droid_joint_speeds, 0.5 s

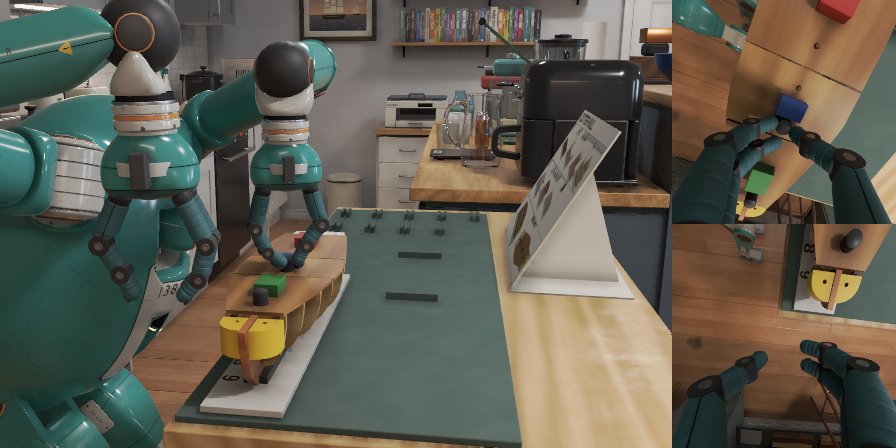R joints 112 130 -68 116 115 -102 7, 318 -478 166, 1 1 -100, 98 17 2, 35, tips 0 -27 146, 12 25 146, -12 26 146. L joints 144 8 -81 65 -65 89 107, 384 -218 127, 0 -1 -100, 95 32 0, 9, tips 0 14 146, 12 -15 147, -12 -10 145. Torso joints 381. Base. Camera 597 -1119 384, -16 96 -23, 99 16 0

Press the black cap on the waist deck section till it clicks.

[0.00, 0.00, 0.00, 0.00, 0.00, 0.00, 0.00, 0.72, 0.000, 0.000, 0.000, 0.000, 0.000, 0.000, 0.000, 0.000, 0.000, 0.03, 0.01, 0.02, -0.02, 0.02, 0.03, -0.01, 0.97, 0.000, 0.001, 0.001, 0.000, -0.002, 0.002, 0.000, -0.002, 0.002, 0.000, 0.000, 0.000, 0.000]
